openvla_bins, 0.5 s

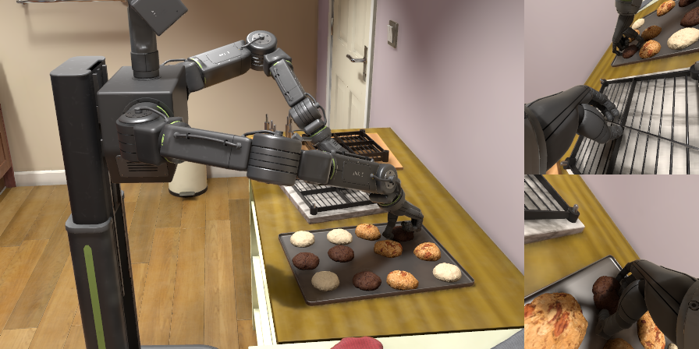R 334 147 1387, 1 92 39, 89 -19 42, 33, tips 13 8 92, 12 71 93, 5 37 62, -9 34 56, -18 33 50. L 202 17 1573, 2 93 38, -90 -15 42, 17, tips 12 -25 104, 20 -54 105, 6 -55 105, -9 -36 47, -19 -35 45. Camera 1551, -1 -92 -39

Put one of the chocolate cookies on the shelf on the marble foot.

127 115 126 128 127 128 54 128 129 128 128 126 127 128 128 125 128 128 126 128 128 126 98 67 161 130 135 132 83 128 130 128 128 126 128 128 127 128 128 130 133 128 130 131
